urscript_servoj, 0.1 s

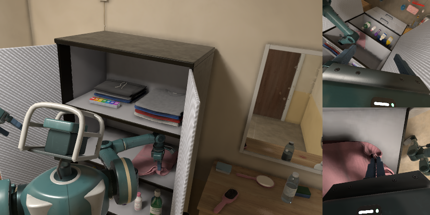R joints 80 -9 84 102 95 91 31, 351 -516 870, -7 -8 -99, -84 55 1, 4. L joints 130 63 -86 103 -41 88 -160, 363 187 1213, 11 -62 -78, 61 66 -44, 110. Torso joints 325. Camera -732 6 1799, 83 -38 -41, -38 -92 8
servoj([1.3968, -0.1559, 1.4725, 1.7731, 1.6583, 1.5922, 0.5454]) # right
rq_move(245) # right
servoj([2.2720, 1.0955, -1.5002, 1.8043, -0.7170, 1.5330, -2.7960]) # left
rq_move(0) # left
set_torso([0.325])

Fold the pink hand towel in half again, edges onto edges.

servoj([1.4240, -0.1366, 1.4747, 1.7258, 1.6691, 1.6154, 0.4851]) # right
rq_move(251) # right
servoj([2.2714, 1.0963, -1.5005, 1.8057, -0.7172, 1.5321, -2.7961]) # left
